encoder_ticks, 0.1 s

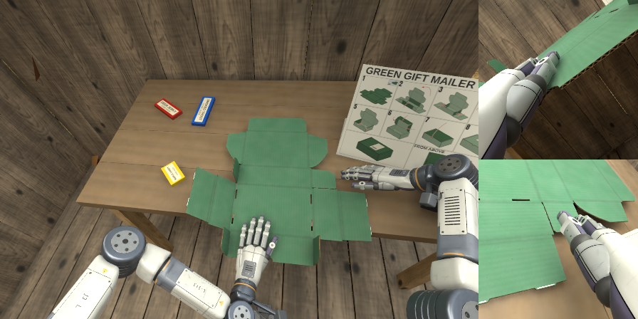R joints 79 40 -67 26 114 -86 -67, 660 -404 830, -15 17 -97, 58 81 5, 29, tips 55 104 75, 27 143 97, 4 153 102, -18 145 98, -40 123 85. L joints 70 3 -116 104 -8 -98 114, 499 -93 736, 61 -6 -79, -78 7 -62, 26, tips 55 -104 75, 27 -140 100, 5 -149 107, -18 -142 101, -40 -123 85. Torso joints 563. Base. Camera 257 -143 1533, 58 18 -80, 16 -98 -10
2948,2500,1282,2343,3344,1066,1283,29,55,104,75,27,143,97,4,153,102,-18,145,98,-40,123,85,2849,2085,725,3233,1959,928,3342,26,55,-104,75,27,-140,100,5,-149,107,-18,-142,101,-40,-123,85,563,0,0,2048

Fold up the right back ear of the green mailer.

2927,2480,1284,2313,3348,1081,1257,30,55,104,75,27,143,97,5,154,102,-18,144,98,-40,122,85,2809,2088,715,3190,1877,946,3338,11,55,-104,74,26,-138,102,10,-135,118,-19,-139,103,-40,-123,85,562,0,0,2048
